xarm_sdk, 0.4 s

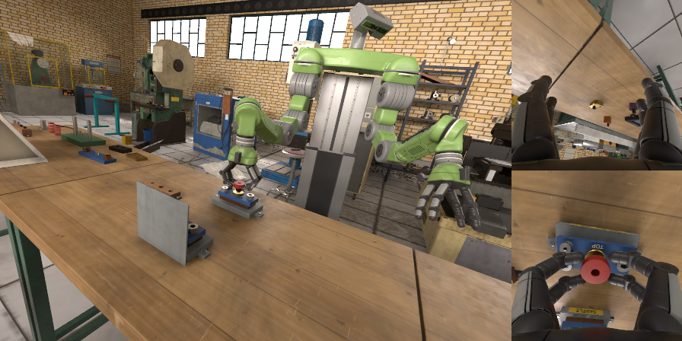R 570 -306 71, 0 0 -100, 9 100 0, 30, tips 18 -23 131, 18 23 131, -18 24 131, -18 -24 130. L 589 290 130, 46 9 -88, -41 90 -13, 126, tips 18 75 147, 18 -75 147, -18 -74 147, -18 74 146. Base. Camera 1269 -90 375, -93 -22 -30, -27 95 13
right.set_servo_cartesian([570.4, -305.6, 71.2, -180.0, 0.0, 174.8])
right.set_gripper_position(204)
right.move_thumb(18.5, -23.0, 131.0)
right.move_index(18.4, 23.3, 130.9)
right.move_middle(-18.4, 23.6, 130.7)
right.move_ring(-18.4, -23.8, 130.4)
left.set_servo_cartesian([589.1, 290.3, 130.3, -171.7, 26.9, -151.7])
left.set_gripper_position(850)
left.move_thumb(18.4, 74.6, 147.0)
left.move_index(18.4, -74.5, 146.9)
left.move_middle(-18.4, -73.5, 146.8)
left.move_ring(-18.4, 74.2, 146.5)
base.move(0.0, 0.0, 0.0)

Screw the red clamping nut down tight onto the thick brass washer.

right.set_servo_cartesian([569.8, -306.1, 71.3, -180.1, -0.1, 227.6])
right.set_gripper_position(205)
right.move_index(18.4, 23.2, 131.0)
right.move_middle(-18.4, 23.5, 130.8)
right.move_ring(-18.4, -23.9, 130.5)
left.set_servo_cartesian([589.3, 290.3, 130.2, -171.7, 26.9, -151.6])
left.move_thumb(18.4, 74.5, 147.1)
left.move_index(18.4, -74.4, 147.0)
left.move_middle(-18.4, -72.6, 146.9)
base.move(0.0, -0.2, 0.0)
